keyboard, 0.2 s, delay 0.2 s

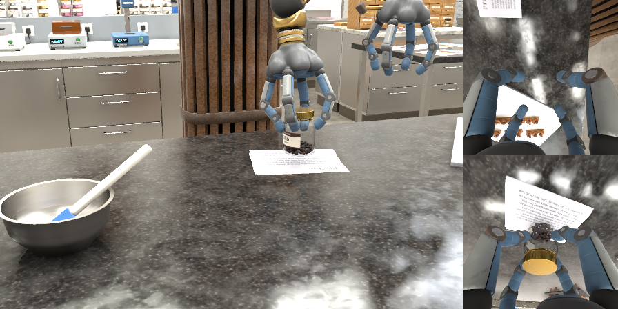R 152 292 1090, 9 95 -30, 92 -19 -34, 64, tips 0 -42 178, 42 0 178, 0 42 178, -42 0 178. L 425 189 1274, 0 100 0, -79 0 62, 94, tips 0 57 179, 56 0 178, 0 -57 179, -57 0 179. Camera 1291, 0 32 95, 100 1 0

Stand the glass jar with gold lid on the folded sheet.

R> a1 f10 x15 index 0 -2 -1
